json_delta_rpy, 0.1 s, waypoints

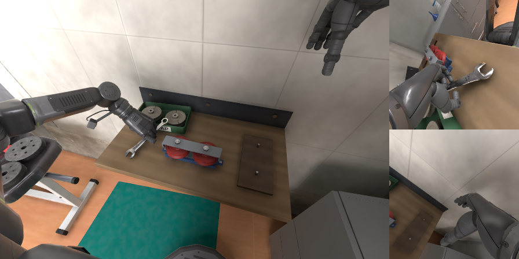R 473 -160 1264, 0 0 -100, 100 0 0, 96, tips 15 -12 123, 21 106 124, 4 106 125, -13 107 122, -28 104 102. L 456 293 894, 23 -9 -97, 36 93 0, 14, tips 17 -27 106, 18 -67 107, 6 -44 75, -10 -40 66, -21 -39 60. Base. Head 14 46. Camera 81 -1 1415, 66 18 -73, 24 -97 -2

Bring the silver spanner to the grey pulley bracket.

{"right": {"position": {"x": -0.6, "y": -0.1, "z": 0.7}, "rotation": {"roll": -0.1, "pitch": 0.2, "yaw": 0.0}}, "left": {"position": {"x": -0.3, "y": 1.7, "z": 2.8}, "rotation": {"roll": -0.2, "pitch": -0.8, "yaw": -0.3}, "grip": 0.15, "thumb": {"thumb_x": -0.1, "thumb_y": 0.8, "thumb_z": -0.1}, "index": {"index_x": -0.3, "index_y": -0.7, "index_z": -0.2}, "middle": {"middle_x": -0.1, "middle_y": 0.2, "middle_z": -1.0}, "ring": {"ring_x": -0.1, "ring_y": 0.0, "ring_z": -0.5}, "little": {"little_x": 0.2, "little_y": 0.0, "little_z": 0.1}}, "base": {"forward": 0.0, "left": -0.1, "turn_left": 0.0}}
